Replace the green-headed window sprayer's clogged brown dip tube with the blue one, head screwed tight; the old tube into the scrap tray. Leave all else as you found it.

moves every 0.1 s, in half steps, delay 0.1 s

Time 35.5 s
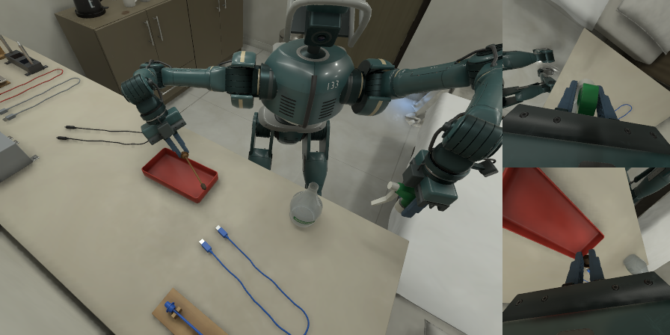C551 R451648380538591484581476554011e417630455 L591626324501600500478500402034e638574383

R453528517492468518500
R453528517492468518500
R454528519493468517500e507516519
R454528519495468515500e506514514
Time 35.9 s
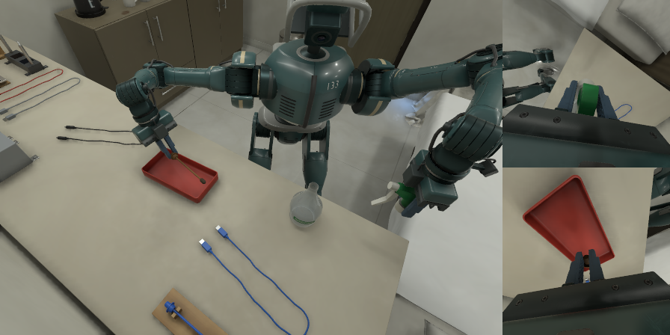C551 R441655384529595487568489573011e418632459 L591626324500600500478500402034e638574383

R455526515495470515500e506514514
R460524513496474513500e505508516
R472518510497480510500e504504514
R481510507498486508500
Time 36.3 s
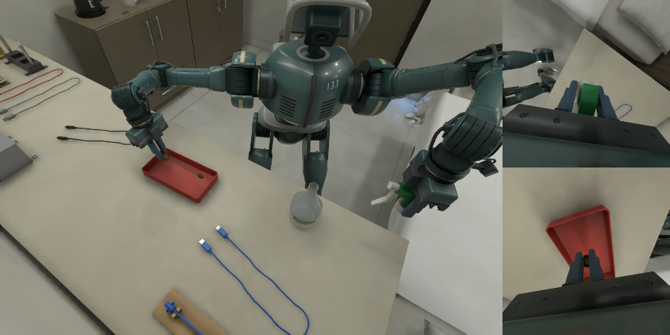C551 R432660387522597489551498586011e419635463 L591626324501600500478500402034e638574383

R491504503
hold
hold
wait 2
R497514501
